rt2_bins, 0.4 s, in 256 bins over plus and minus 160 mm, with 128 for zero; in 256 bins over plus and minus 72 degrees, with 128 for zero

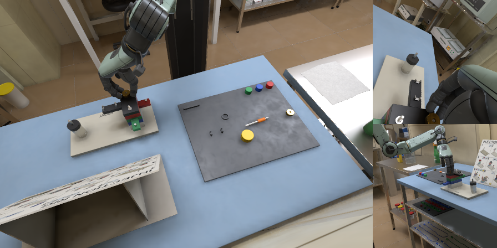R 572 -47 134, 0 0 -100, 6 -100 -1, 23, tips 17 35 149, 31 77 150, 7 77 150, -14 52 68. Base. Camera 936 246 600, -51 -14 -85, -20 98 -4

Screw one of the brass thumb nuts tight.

0 127 128 128 128 128 189 191 129 129 128 128 128 128 129 129 128 128 126 135 128 128 128
